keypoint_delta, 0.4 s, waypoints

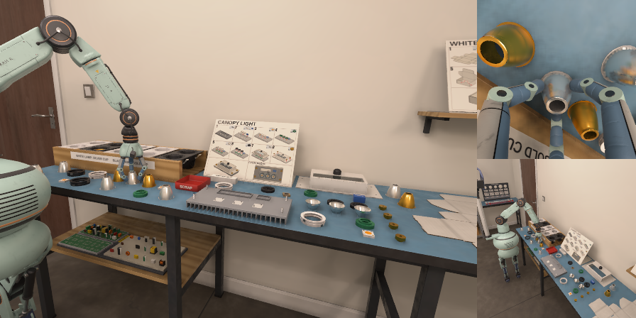R -445 322 1024, -1 100 0, -100 -1 6, 41, tips 0 -28 147, 25 15 147, -24 14 147. Base. Camera 1150, 1 22 98, 100 -3 0

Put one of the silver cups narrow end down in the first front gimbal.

R499498500485499501520500499t500507498i492495497m508495497 B500500500
